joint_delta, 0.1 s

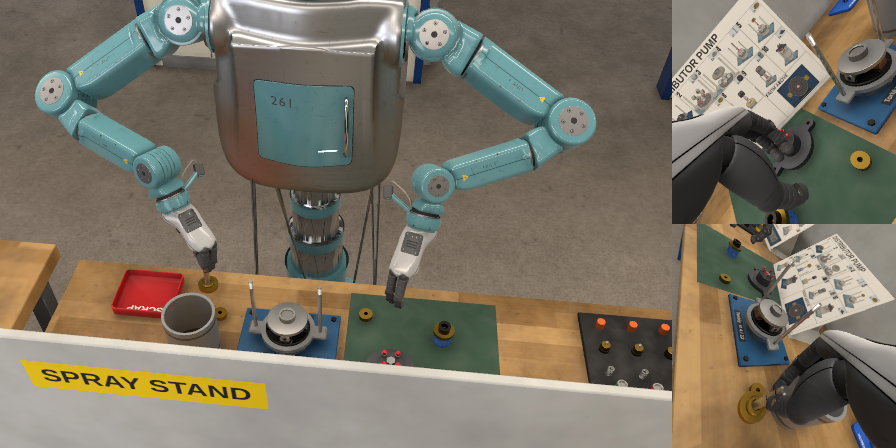R joints 30 60 -58 130 40 -53 21, 349 -173 121, 0 -1 -100, 71 71 -1, 0, tips 15 36 124, 17 57 125, 6 45 64. L joints 37 65 -68 133 20 -62 62, 365 224 123, 0 0 -100, -97 24 0, 39, tips 15 -21 124, 24 -75 125, 6 -75 125. Torso joints 393. Base. Camera 1250 199 1190, -70 -8 -71, -12 99 1

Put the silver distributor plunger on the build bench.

R473518487454503572461501t501512496i501489496m500500500 L503402481526453384526505t500504501i500498500m500499501 B500500500
